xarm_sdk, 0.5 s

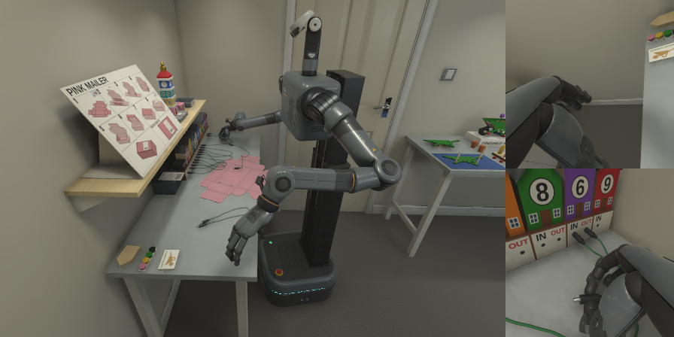R 419 -599 21, 41 22 -88, 37 -93 -6, 1, tips 16 33 107, 25 54 108, 6 45 64, -14 43 57. L 385 524 175, 0 0 -100, -88 -47 0, 96, tips 17 13 122, 29 -106 123, 6 -107 125, -18 -107 121. Base. Camera 446 1035 743, -13 -85 -51, -99 15 0
right.set_servo_cartesian([419.2, -598.8, 21.5, -175.8, -27.7, 19.5])
right.set_gripper_position(6)
right.move_thumb(16.5, 32.5, 107.4)
right.move_index(24.6, 54.1, 108.5)
right.move_middle(5.6, 45.2, 64.0)
right.move_ring(-13.5, 42.7, 57.0)
left.set_servo_cartesian([385.1, 524.2, 174.7, 180.0, 0.2, -62.2])
left.set_gripper_position(850)
left.move_thumb(16.9, 12.6, 122.0)
left.move_index(29.1, -106.0, 123.5)
left.move_middle(5.6, -106.9, 124.6)
left.move_ring(-18.0, -107.0, 121.0)
base.move(0.0, 0.0, 0.0)

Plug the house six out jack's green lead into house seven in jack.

right.set_servo_cartesian([454.3, -582.2, 6.6, -176.0, -27.6, 9.8])
right.set_gripper_position(0)
right.move_thumb(18.2, 35.7, 106.5)
right.move_index(24.6, 50.1, 106.4)
right.move_middle(5.6, 44.1, 65.3)
right.move_ring(-13.6, 41.8, 58.3)
left.set_servo_cartesian([385.6, 524.2, 174.4, 179.9, 0.2, -62.2])
